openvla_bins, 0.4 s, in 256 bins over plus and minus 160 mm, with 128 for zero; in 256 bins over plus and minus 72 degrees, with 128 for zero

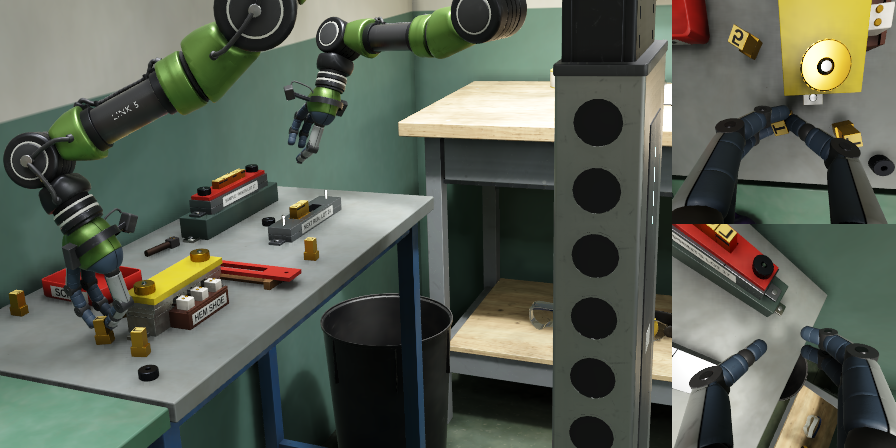R -74 -156 1884, -42 72 55, -17 -66 73, 37, tips 0 -28 145, 12 27 147, -12 26 146. L -318 128 1272, 3 87 50, 82 26 -50, 3, tips 0 10 144, 12 -3 144, -12 -16 147. Base. Camera 519, -6 -95 -30

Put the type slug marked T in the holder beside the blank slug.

128 128 128 128 128 128 75 128 128 128 128 128 128 128 128 128 123 75 145 127 126 137 0 128 129 129 128 128 128 128 128 128 128 128 128
